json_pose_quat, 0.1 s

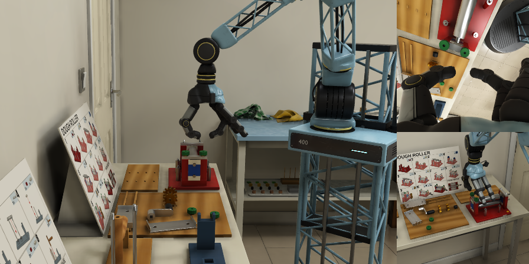R 533 -232 1043, 1 1 -100, -84 54 0, 29, tips 0 -27 158, 30 124 157, 0 25 160, -30 125 157. Base. Camera 1805 712 1404, -78 -59 -21, -61 79 2
{"arm": {"position": [0.533, -0.232, 1.043], "rotation": [0.005, -0.479, 0.878, 0.001], "gripper": 0.029, "thumb": [0.000, -0.027, 0.158], "index": [0.030, 0.124, 0.157], "middle": [0.000, 0.025, 0.160], "ring": [-0.030, 0.125, 0.157]}, "base": [0.000, 0.000, 0.000]}

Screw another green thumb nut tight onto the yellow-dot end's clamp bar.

{"arm": {"position": [0.551, -0.217, 1.047], "rotation": [0.005, -0.604, 0.797, 0.002], "thumb": [0.000, -0.027, 0.157], "ring": [-0.030, 0.124, 0.157]}}
